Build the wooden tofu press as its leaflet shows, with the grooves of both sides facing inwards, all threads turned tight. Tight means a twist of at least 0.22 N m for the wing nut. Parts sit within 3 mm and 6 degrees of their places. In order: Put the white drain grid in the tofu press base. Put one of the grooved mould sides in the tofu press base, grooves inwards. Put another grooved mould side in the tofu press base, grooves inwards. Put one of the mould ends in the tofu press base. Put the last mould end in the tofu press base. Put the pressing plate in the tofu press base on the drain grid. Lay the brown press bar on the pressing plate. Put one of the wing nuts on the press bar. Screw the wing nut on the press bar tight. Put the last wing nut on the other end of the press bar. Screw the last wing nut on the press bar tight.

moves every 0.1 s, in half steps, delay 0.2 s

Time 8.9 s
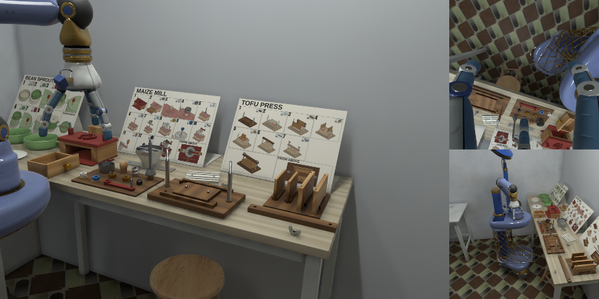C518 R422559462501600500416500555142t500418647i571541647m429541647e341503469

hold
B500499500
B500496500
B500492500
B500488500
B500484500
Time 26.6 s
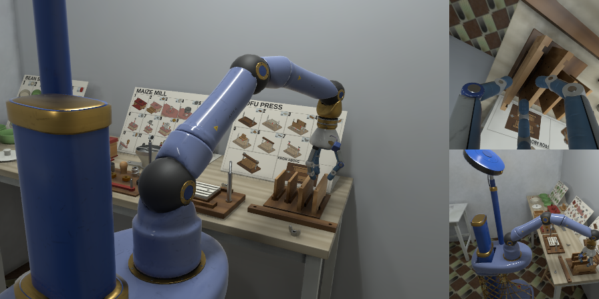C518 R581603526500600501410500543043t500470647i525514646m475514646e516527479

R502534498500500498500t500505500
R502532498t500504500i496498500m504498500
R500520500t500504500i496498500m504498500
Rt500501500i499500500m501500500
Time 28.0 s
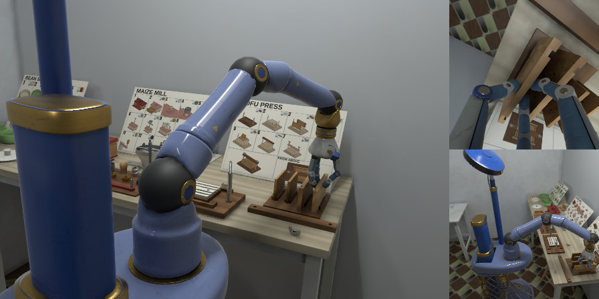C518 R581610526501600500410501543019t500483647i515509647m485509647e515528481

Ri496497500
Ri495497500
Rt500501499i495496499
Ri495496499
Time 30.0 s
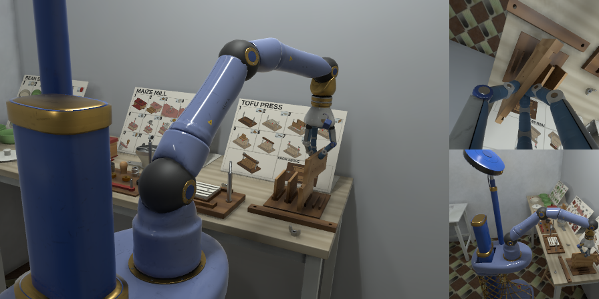C518 R570583525503600501418501558005t500484646i502506645m493506643e505515475

R383444493498552498500
R381454493500554500500
R377462491500554500500
R375470489500556498500i472475468
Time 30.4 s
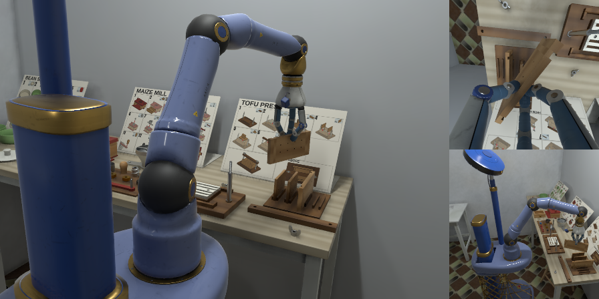C518 R547571524504600501444502583005t500484646i502506645m493506643e487504466

R373476492498556498500
R371484492500558498500
R373494492500558498500
R373504490500558498500
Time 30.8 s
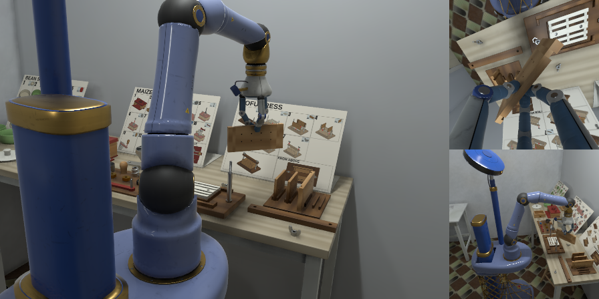C518 R521567522506600500482501598005t500484646i502506645m493506643e476497452

R373514492502556498500
R379530491502554498500
R387546490502550500500
R407566493502542500500i473474469
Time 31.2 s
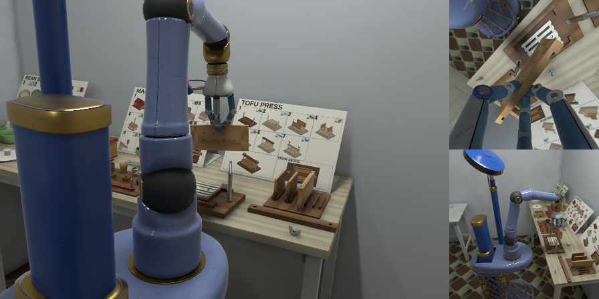C518 R495570520508600499522499597005t500484646i502506645m493506643e472494443

R433580494502530500500
R461590496500518500500
R484594497e473510533
R496578498
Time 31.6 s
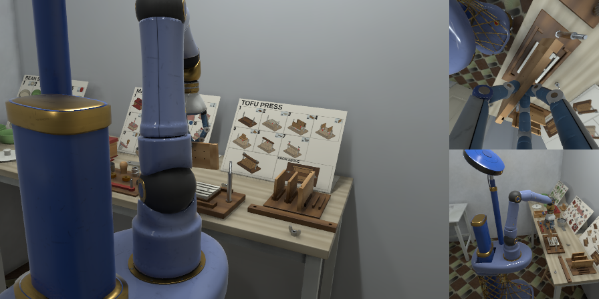C518 R480586520508600498544498590005t500484646i502506645m493506643e469495445

R500554500502500500500
R502526500
hold
hold
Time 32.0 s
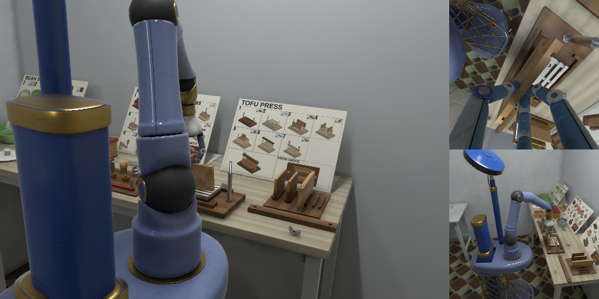C518 R479598520508600498545498589005t500484646i502506645m493506643e465497451

Rt499532478i474473469
R500500500
R500506500498496502500
R500512498498492502500
R500514500
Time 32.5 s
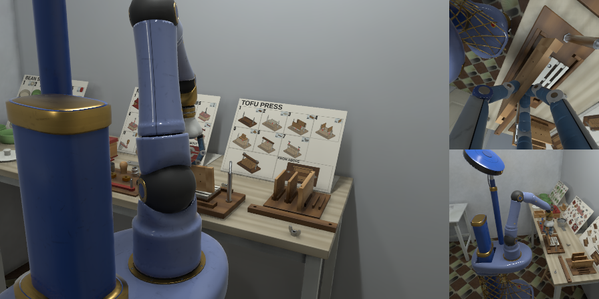C518 R479599520508600498544498590005t500484646i503505645m493506643e465497451

R500516500
R500518500
R500520500
R500520500t499532478i475473470
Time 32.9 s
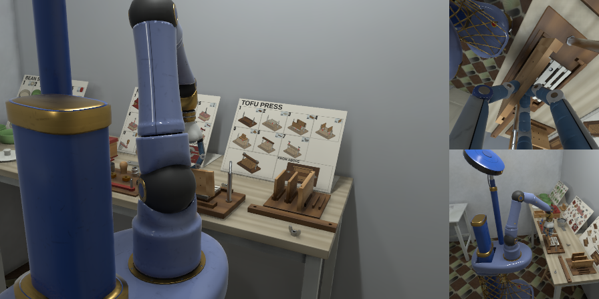C518 R479602520507600498542499591005t500484646i503505645m493506643e464497453

R500516500
R496508500
R494502503
R498502500502500504500
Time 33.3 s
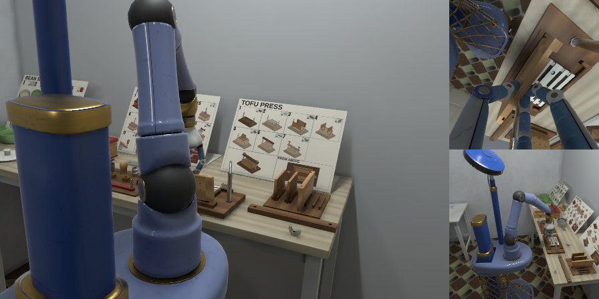C518 R479606520507600498542499591005t500484646i503505645m493506643e463498455

R504504500503500508500t499532478i475472471
R506506497505500508500t499532477
R506506497505500508500
R506506495503500506500
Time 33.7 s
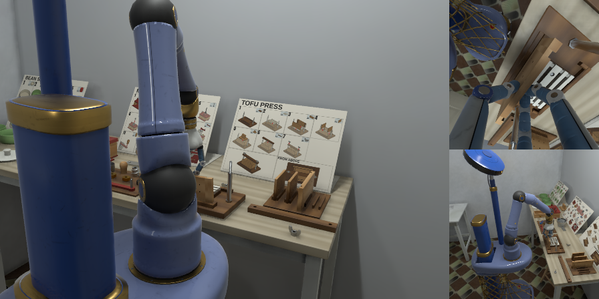C518 R479607520504600500542499591005t500484646i503505645m493506643e465498455

R506506497500500504500t499532477
Rt499532477
R500500500502500502500t499532477
Rt499532477i476472471
